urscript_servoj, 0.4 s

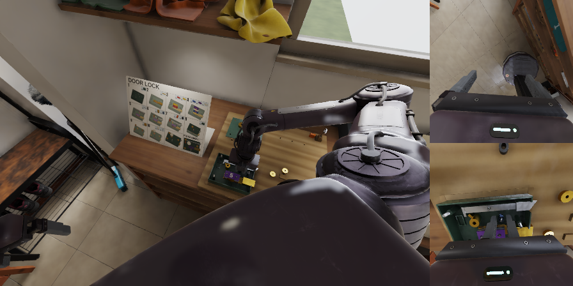R joints 57 72 -89 120 -67 -24 2, 319 -286 49, 0 0 -100, -76 -65 0, 20. L joints -10 120 10 136 -67 19 146, 333 311 264, 0 0 -100, 0 -100 0, 110. Torso joints 798. Base. Head -30 56. Camera 116 -36 697, 49 -28 -83, -50 -86 0
servoj([0.9898, 1.2614, -1.5586, 2.0934, -1.1673, -0.4139, 0.0431]) # right
rq_move(208) # right
servoj([-0.1829, 2.0914, 0.1814, 2.3800, -1.1670, 0.3255, 2.5437]) # left
rq_move(0) # left
set_torso([0.798])
set_base([0.000, 0.000, 0.0000])
set_head([-0.5269, 0.9687])

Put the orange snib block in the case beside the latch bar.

servoj([1.0289, 1.4368, -1.4981, 2.1405, -1.2071, -0.3047, -0.0495]) # right
rq_move(189) # right
servoj([-0.1833, 2.0920, 0.1827, 2.3810, -1.1668, 0.3257, 2.5454]) # left
set_base([0.000, 0.000, 0.0002])
set_head([-0.5252, 0.9689])
